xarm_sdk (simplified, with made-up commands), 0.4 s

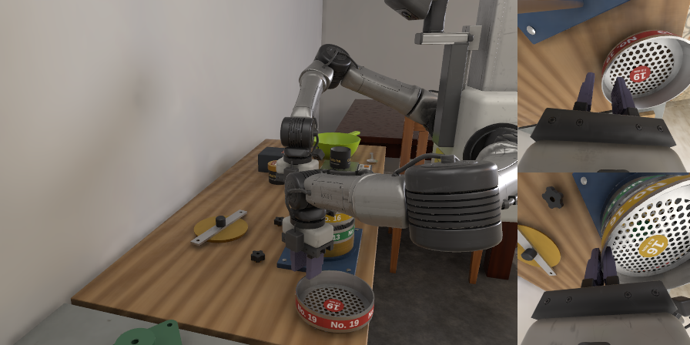R 458 68 126, 0 0 -100, -94 34 0, 5. L 425 284 65, 0 0 -100, -77 63 0, 30. Base. Camera 408 1016 524, 14 -93 -33, -99 -15 -2
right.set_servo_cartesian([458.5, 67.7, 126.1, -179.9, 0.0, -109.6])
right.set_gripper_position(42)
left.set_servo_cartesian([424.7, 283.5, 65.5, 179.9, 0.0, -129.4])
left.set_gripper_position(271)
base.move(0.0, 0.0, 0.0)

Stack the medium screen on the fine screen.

right.set_servo_cartesian([458.4, 66.7, 110.7, -180.2, 0.0, -109.6])
right.set_gripper_position(4)
left.set_servo_cartesian([424.3, 283.1, 31.6, 180.0, 0.0, -129.4])
left.set_gripper_position(0)
base.move(-0.1, 0.0, 0.0)
